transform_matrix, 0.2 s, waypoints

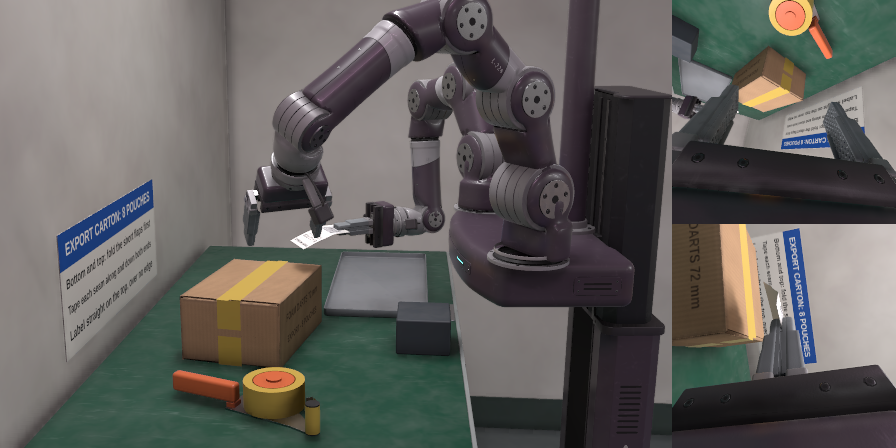R 356 -317 214, 91 42 -1, 0 2 100, 0. L 452 244 349, 16 -57 -80, 95 32 -4, 94. Base. Camera 382 1504 658, -1 -97 -23, -100 1 0
right matrix: -0.416 0.002 0.910 0.356 0.909 0.022 0.416 -0.317 -0.019 1.000 -0.011 0.214; gripper: 0.000
left matrix: -0.278 0.947 0.161 0.452 0.756 0.319 -0.571 0.244 -0.592 -0.038 -0.805 0.349; gripper: 0.094
base: 0.000 0.000 0.000

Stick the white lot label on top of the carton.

right matrix: -0.537 -0.008 0.843 0.375 0.843 0.021 0.537 -0.308 -0.022 1.000 -0.004 0.217
left matrix: -0.209 0.973 0.097 0.462 0.800 0.227 -0.555 0.189 -0.562 -0.038 -0.826 0.335
